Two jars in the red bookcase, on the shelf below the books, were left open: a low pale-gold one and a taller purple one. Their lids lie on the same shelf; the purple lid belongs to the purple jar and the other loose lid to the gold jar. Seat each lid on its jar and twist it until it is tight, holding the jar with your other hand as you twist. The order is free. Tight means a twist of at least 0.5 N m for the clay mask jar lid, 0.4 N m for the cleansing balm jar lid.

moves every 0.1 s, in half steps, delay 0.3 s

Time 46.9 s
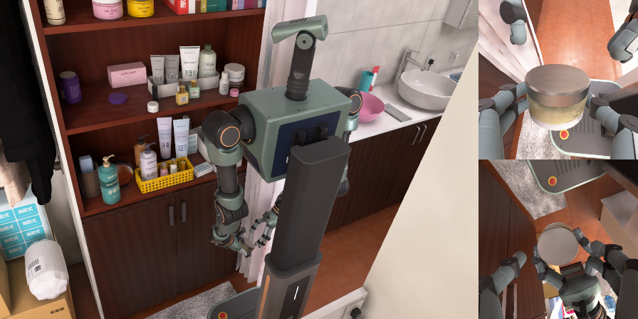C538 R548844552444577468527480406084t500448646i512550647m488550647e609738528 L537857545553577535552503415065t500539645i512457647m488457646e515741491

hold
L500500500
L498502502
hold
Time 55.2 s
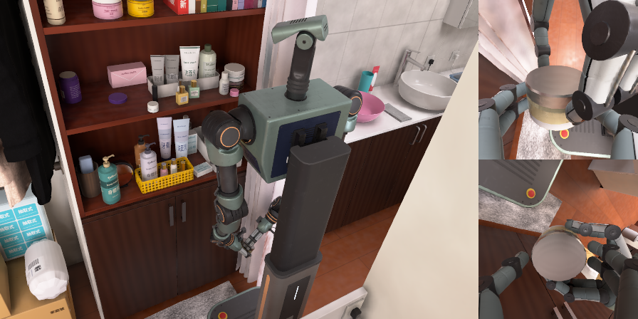C538 R543852549444577469477450416077t500452645i512546646m488547647e602740534 L537858545553577535552503415065t500539645i512457647m488457646e514741492

hold
R500500500502498502500
Rt500504500i500496500m500496500
Rt500511500i500489500m500488500
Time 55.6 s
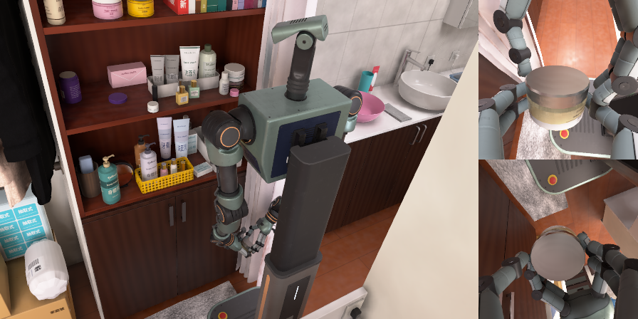C538 R543852549445577469526481405077t500452645i512546647m488547647e602740534 L537858545553577535552503415065t500539645i512457647m488457646e514741492

Rt500506500i500495500m500495500
Rt500514498i500489499m500491499
Rt500524496i500481498m500485498
Rt500525495i500479497m500483497
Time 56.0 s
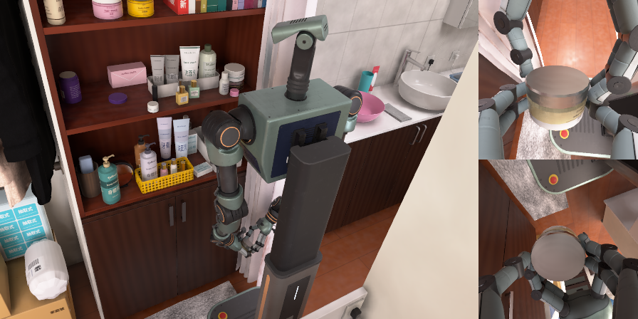C538 R543852549444577469526481405068t500456646i512543647m488541647e602740534 L537858545553577535552503415065t500539645i512457647m488457646e514741492

R502498500495506497500t500527494i500476496m500480497
R502498500476536486500t500527494
R500498500451568473500
R500498500440582467500
R500498500440586467500
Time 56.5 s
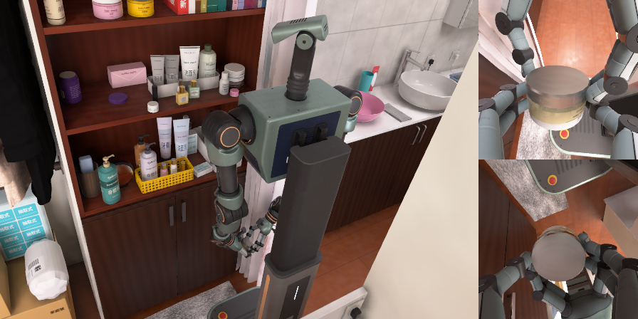C538 R543852549445577469521477405066t500458645i512543646m488541646e602740534 L537858545553577535552503415065t500539645i512457647m488457646e514741492

R500498500440586467500
R502498500438586467500
R502498502447574470500
R502500502456562474500
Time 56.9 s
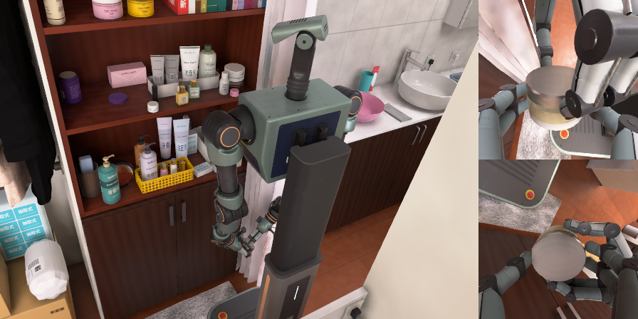C538 R542852548444577469457442431066t500458645i512543646m488541646e602740534 L537858545553577535552503414065t500539645i512457647m488457646e514741492

R500500502467548481500
R502498500476536486500 Lt500476495i500526494
R502498500487520492500 L498498500502496502500
hold
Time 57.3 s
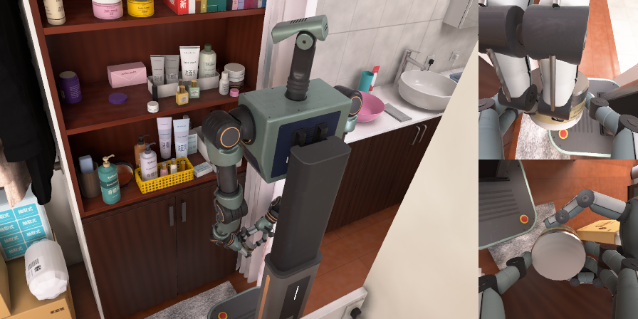C538 R542852549445577469423438484065t500459645i512542646m488541647e602740534 L538858545554577533550501414065t500538645i512457647m488456647e514741493

hold
R502498500498504498500t500520497i500483498m500484498
R502498500500500500500t500507500i500494500m500494500
R502498500502498502500t500499500i500501500m500501500
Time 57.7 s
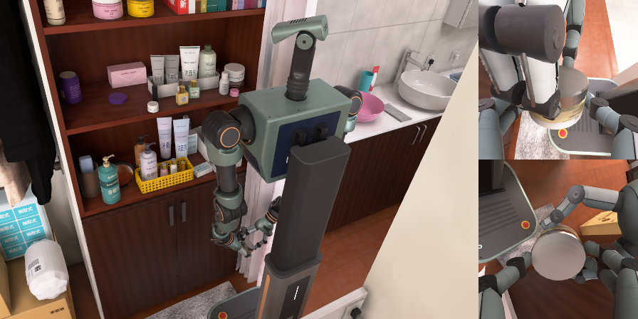C538 R542852549445577469420441495065t500459645i512541646m488541647e602740534 L538858545555577532550500413065t500539645i512457647m488456647e514741493

R502498500502498502500t500498500i500502500m500502500
R502498500t500497500i500503500m500503500
R504494501t500497500i500504500m500504500
R513484506t500493500i500507500m500507500
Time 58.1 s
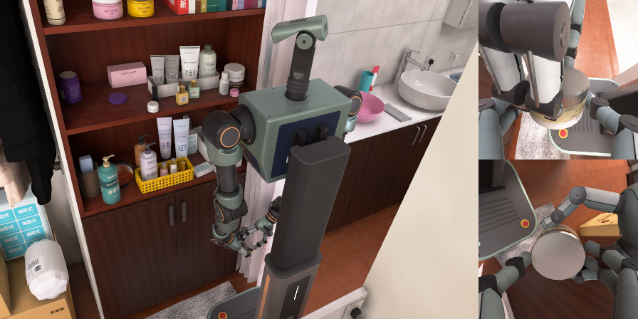C538 R542852549444577469421440492069t500457645i512543647m488543647e602740534 L537858545554577533550501414065t500539645i512458647m488457647e514741493

R522472509i500505500m500505500 L498496500502498500500
R526462514t500496500 L487494496503494495500
R526460514 L472488490506490489500
R517474507 L456476490509484480500
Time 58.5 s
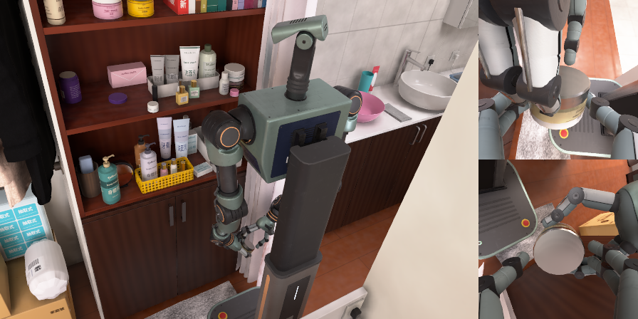C538 R544850550445577470421440492080t500451645i512548647m488549647e604740532 L537858545553577534552502414065t500540645i512458646m488458646e514741492

R506490501 L446464494514478476500
L446450502518476475500i500523496m500519498
L451442511519478477500
L457432521521478479500
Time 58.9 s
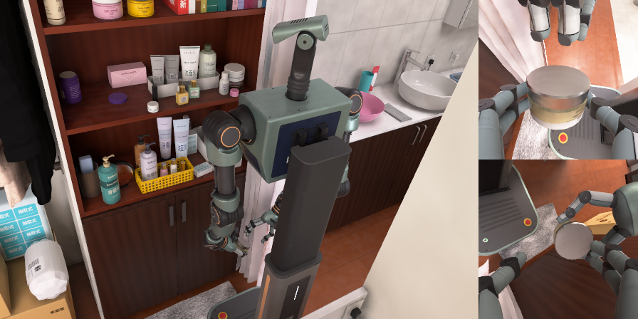C538 R549844552445577470421440492083t500449645i512549647m488550647e610738527 L530854544557570544560501420065t500540645i512458646m488458646e510741489

L466426527521478479500
L467416535521476481500
L468412541522476483500
L470410541520478483500
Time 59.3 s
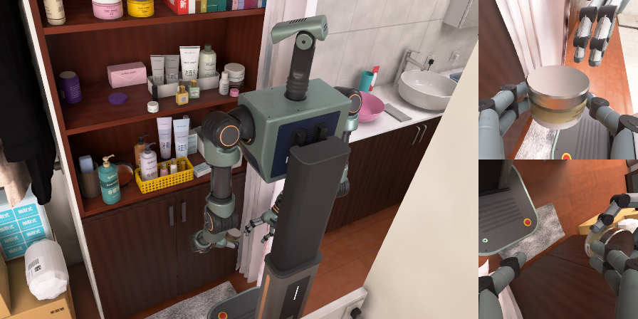C538 R549844552444577470421440492083t500449645i512549647m488550647e610738527 L520840547558552562573500431065t500540645i512458646m488458646e506741480

L472410545518480485500
L473410547516478487500
L471408547515478490500
L468408545511478492500
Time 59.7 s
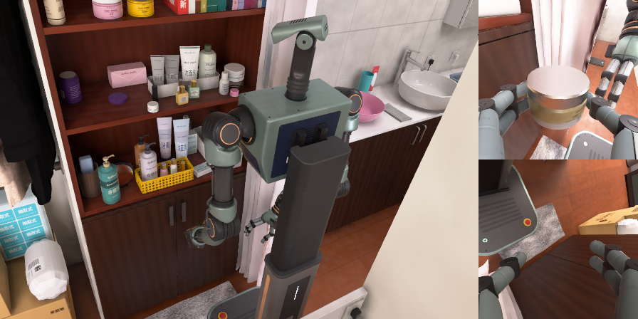C538 R549844552444577470421440492083t500449645i512549647m488550647e610738527 L513821557552534578583499445065t500540645i512458646m488458646e508738471

L468410543509480495500
L466410544508480497500
L464410542506478499500
L463410538506478499500
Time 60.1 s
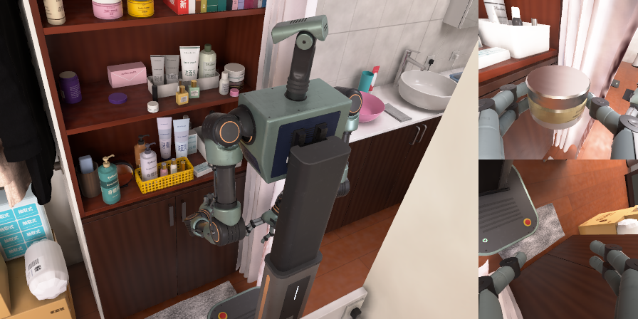C538 R549844552444577470421440492083t500449645i512549647m488550647e610738527 L506801567541524588591498459065t500540645i512458646m488458646e512736464

L461406536504478499500
L458410531502476502500
L456406527502474502500
L454408519500474502500
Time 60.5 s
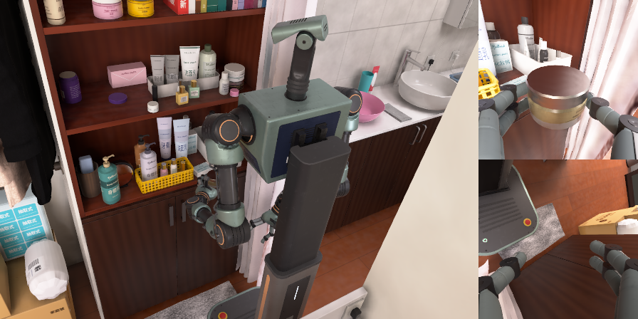C538 R549844552444577470421440492083t500449645i512549647m488550647e610738527 L497781576527520594596498473065t500540645i512458646m488458646e515734460

L451406513500470502500
L450410502500466502500
L450414491502466502500
L449420483502464500500
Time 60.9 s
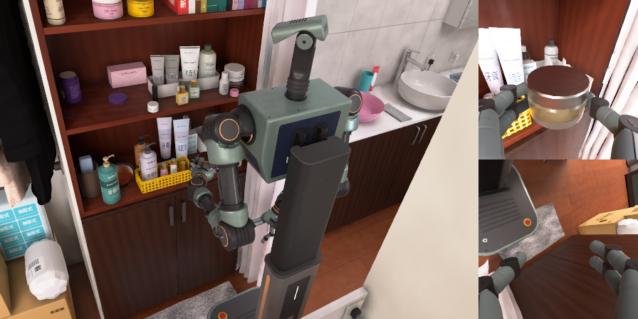C538 R549844552444577470421440492083t500449645i512549647m488550647e610738527 L486761582507520598600500493065t500540645i512458646m488458646e518732457

L448430480502464500500
L448444480500466500500
L448454480500468500500
L446462478502468500500
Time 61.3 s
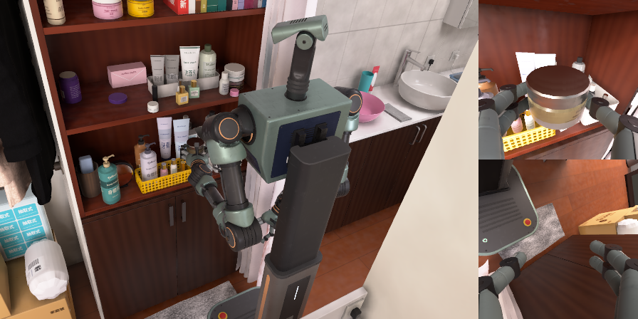C538 R549844552444577470421440492083t500449645i512549647m488550647e610738527 L475743580482519596598500519065t500540645i512458646m488458646e523729454

L446470480502468500500
L444476480500466500500
L442482478498466500500
L438484477500464500500
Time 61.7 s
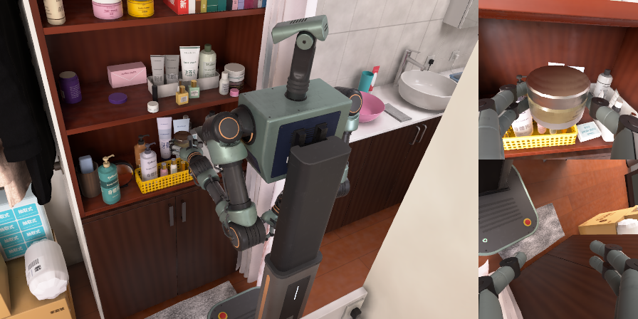C538 R549844552444577470421440492083t500449645i512549647m488550647e610738527 L462734575460519590591500541065t500540645i512458646m488458646e526728454

L433486474500462500500
L434486467500460500500
L436484463498460500500
L440484463498462498500
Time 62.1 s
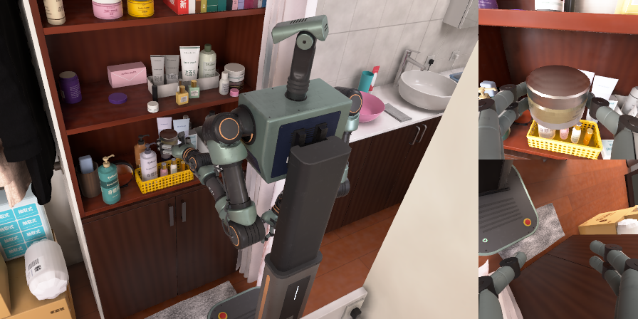C538 R549844552444577470421440492083t500449645i512549647m488550647e610738527 L449730570438519576578500563065t500540645i512458646m488458646e526730457

L439482459500460498500
L439478455500460500500
L439474455498462500500
L438468453498460500500
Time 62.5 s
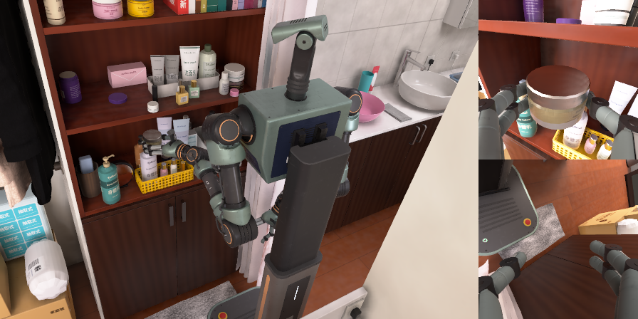C538 R549844552444577470421440492083t500449645i512549647m488550647e610738527 L435726562419519556557500582065t500540645i512458646m488458646e521733461

L434460453500460500500
L433446460500462500500
L434432467498468498500
L437420485498478498500
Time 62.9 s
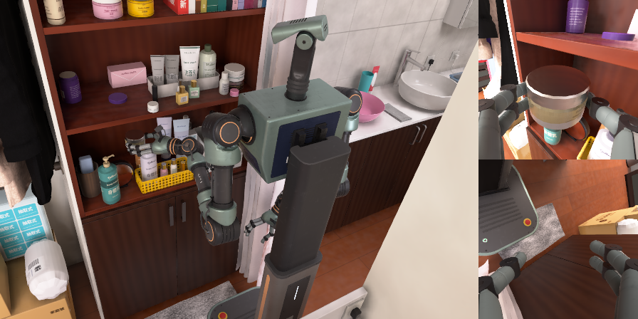C538 R549844552444577470421440492083t500449645i512549647m488550647e610738527 L421720551407519531531499595065t500540645i512458646m488458646e507736465

L440418507498488500500
L440428531498500500500
L437446550500510500500
L431472563500516500500
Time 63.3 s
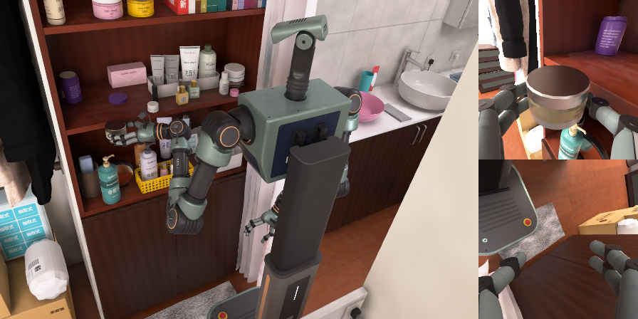C538 R549844552444577470421440492083t500449645i512549647m488550647e610738527 L406704546403519512512499599065t500540645i512458646m488458646e477734470

L431496565500518500500
L445510553500516500500
L463514538500514500500
L485508519
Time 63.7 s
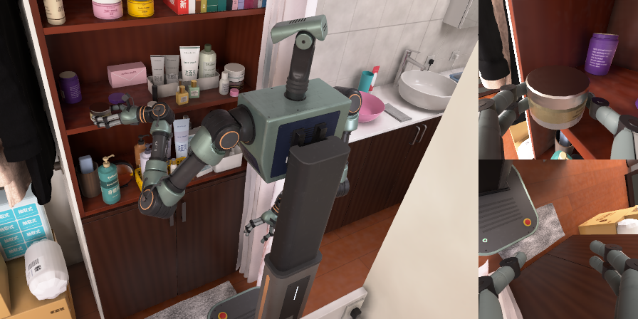C538 R549844552445577470421440492083t500449645i512549647m488550647e610738527 L391696558404519519520500598065t500540645i512458646m488458646e455725478

hold
hold
hold
hold
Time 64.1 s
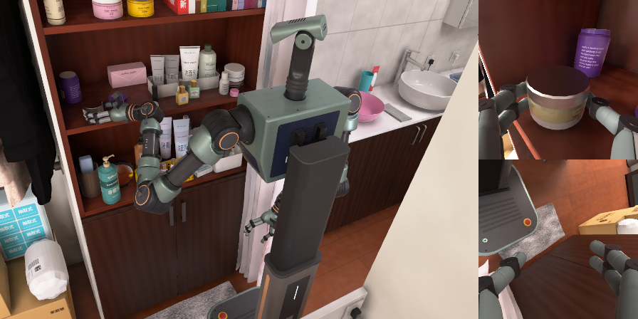C538 R549844552445577470420440492083t500449645i512549647m488550647e610738527 L383698565406519527527500596065t500540645i512458646m488458646e451722480

L504496501
R504498499 L506494501
hold
hold
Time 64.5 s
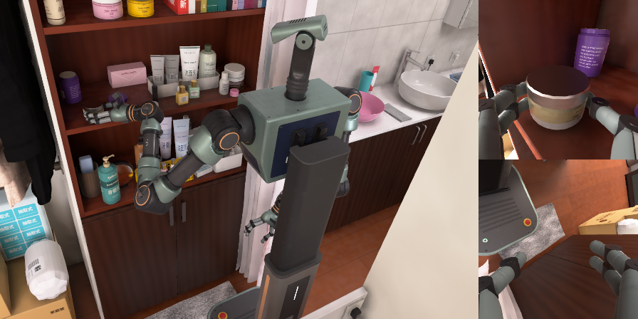C538 R549844552445577470420440492083t500449645i512549647m488550647e610738527 L384698565406519527527500596065t500540645i512458646m488458646e451722479

L506496497
hold
L504502499498500498500
L506510499497500496500
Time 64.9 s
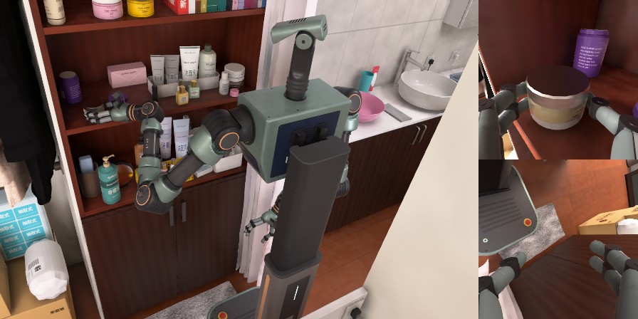C538 R549843552445577470421440492083t500449645i512549647m488550647e610738526 L384698565406519527527500596065t500540645i512458646m488458646e452723480

L508512497497500496500
L508512497
L506506497t500485498i500513499m500511499
L504502499t500499500i500501500m500501500
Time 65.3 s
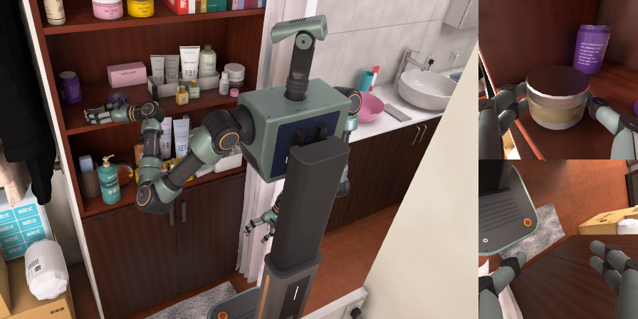C538 R549843552445577470420440492083t500449645i512549647m488550647e610738526 L384700565406521526527501596065t500540645i512458646m488458646e452723480

R502500500 Lt500501500i500499500m500499500
Lt500502500i500497500m500497500
Lt500503500i500496500m500496500
Lt500506500i500495500m500494500
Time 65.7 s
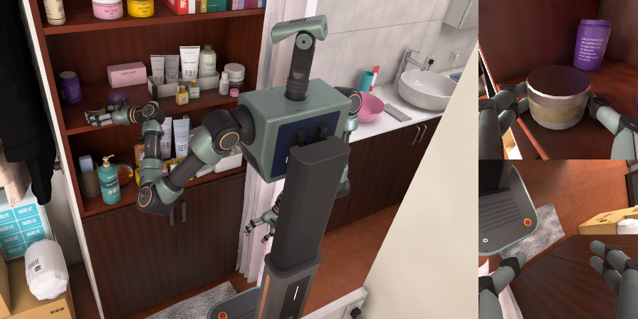C538 R549843552445577470421440492083t500449645i512549647m488550647e610738526 L385701565406521526527501596068t500542646i512457646m488457646e453724480

Lt500505500i500497500m500493500
Lt500503500i500499500m500493500
L504490497t500503500i500498500m500492500
L507470495m500492500
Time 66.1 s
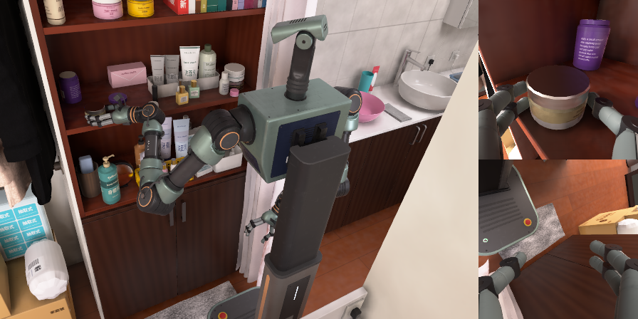C538 R549844552444577470421440492083t500449645i512549647m488550647e610738527 L385701565406521526527501596076t500547646i512453646m488455647e453724480

L515452494498500498500t500503500i500497500
L529450494493498495500m500501500
L533448505489498492500t500502500m500503500
L525446531488500488500
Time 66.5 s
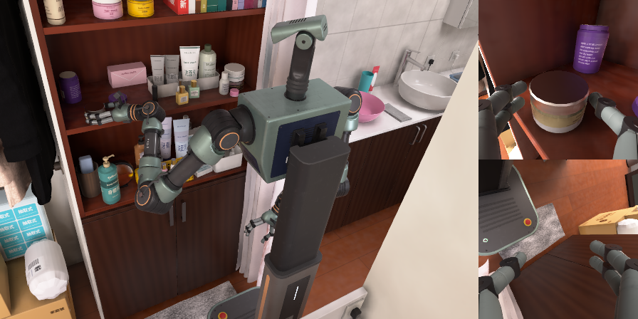C538 R549844552445577470420440492083t500449645i512549647m488550647e610738527 L386697565406522526527501596084t500550646i512451646m488446647e452723480

L517454556487504484500m500502500
L511476573489508481500
L509490584491510481500
L511500583491512483500
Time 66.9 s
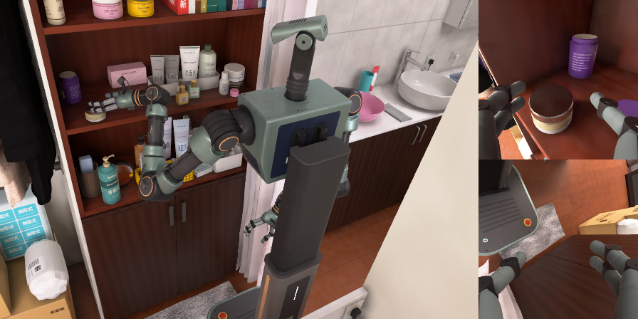C538 R549844552445577470420440492083t500449645i512549647m488550647e610738527 L391687568408531524527507596086t500552646i512450646m488448647e452724495

L514506579491512483500
L516510577491510483500
L516510568491508483500
L516512554492506487500
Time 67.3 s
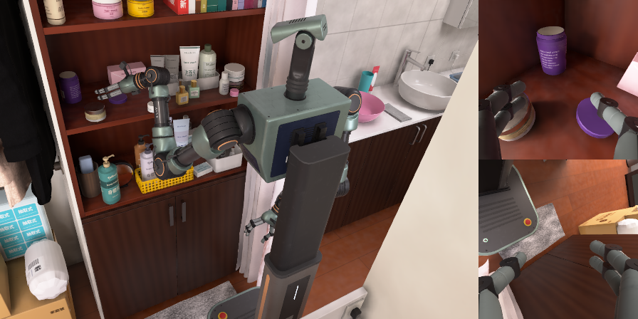C538 R549844552445577470420440492083t500449645i512549647m488550647e610738527 L393686587416546528536510593086t500552646i512450646m488449647e459722522

L511508533495504493500
L506504513
L504498499
hold
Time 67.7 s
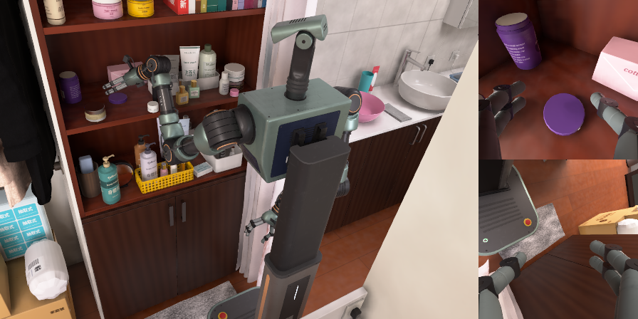C538 R549844552444577470421440492083t500449645i512549647m488550647e610738526 L396689601423557529542511590086t500552646i512450646m488449647e464716537

hold
hold
hold
L500498498
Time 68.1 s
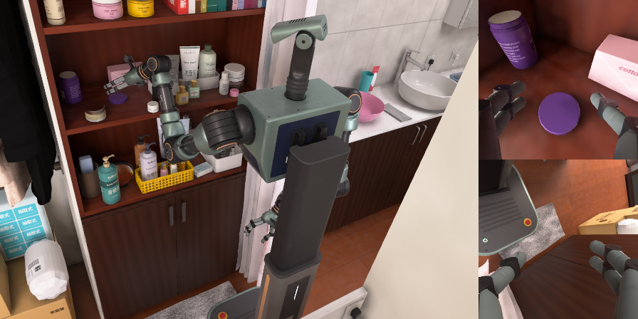C538 R549844552444577470421440492083t500449645i512549647m488550647e610738526 L396690601423557529543511590086t500552646i512450646m488449647e465716538

hold
hold
L502498498
hold
hold
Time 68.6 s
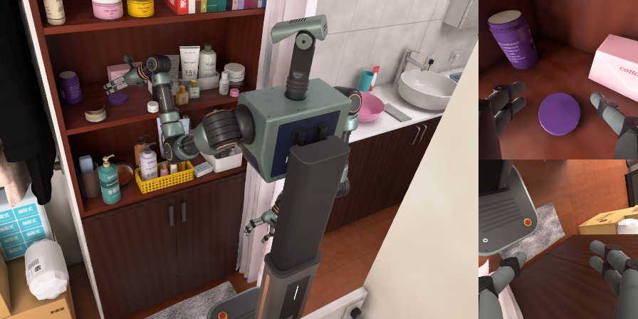C538 R549844552444577469421440492083t500449645i512549647m488550647e610738527 L396690602423557529543511590086t500552646i512450646m488449647e465716538

L502506498
L502518498
L504528497
L504534497
L504534497
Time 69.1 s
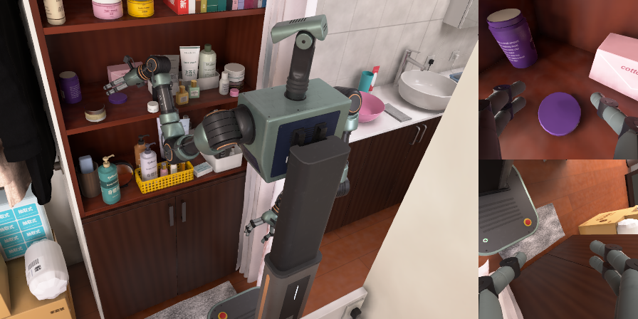C538 R549844552444577470421440492083t500449645i512549647m488550647e610738527 L396691602423557529543511590086t500552646i512450646m488449647e465716538

L502532498
L502524500
L502516500
L502508498
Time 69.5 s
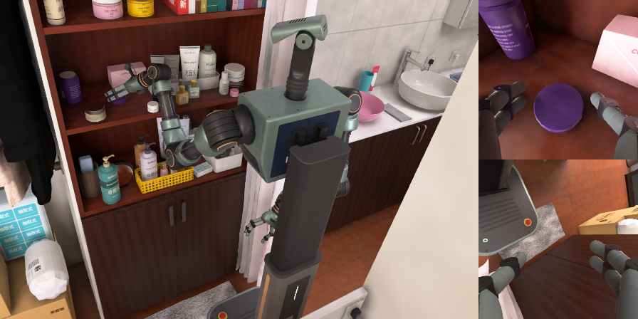C538 R549844552444577470421440492083t500449645i512549647m488550647e610738527 L396699601423557529543511590086t500552646i512450646m488449647e467720534

L502506498
hold
Lt500497500i500504500m500503500
Lt500489500i500512500m500512500
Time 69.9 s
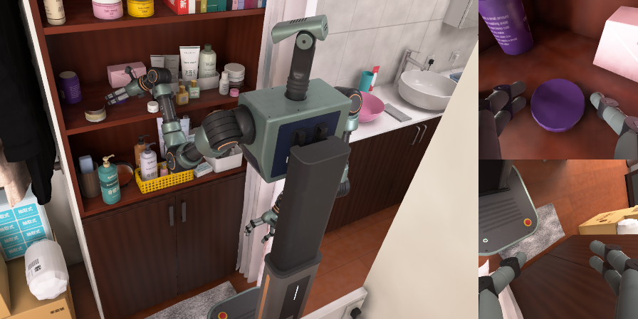C538 R549844552444577470421440492083t500449645i512549647m488550647e610738527 L396701601423557530542510590086t500552646i512450646m488449647e468722532

L502506498t500489500i500512500m500512500
Lt500489500i500512500m500512500
Li500512500m500512500
Lt500503500i500501500m500502500
Lt500498500i500501500m500504500
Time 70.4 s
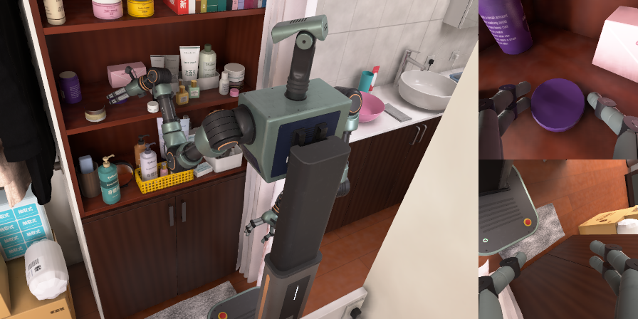C538 R549844552444577470421440492083t500449645i512549647m488550647e610738527 L396701602423557530543510590071t500546646i512459646m488457647e468722532

Lt500491499i500503499m500507499
Lt500489499i500506499m500508499
L502496498t500485498i500509498m500513498
L500486498t500486499i500508499m500516498
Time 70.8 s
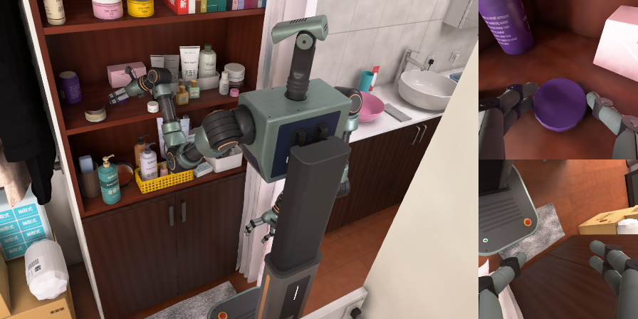C538 R549844552444577470421440492083t500449645i512549647m488550647e610738527 L396701601423557530542510590066t500546646i512465647m488460647e468722532

L491468495t500486499i500506499m500517498
L485454492500498500500i500504500m500518498
L478438489500496500500
L474426488
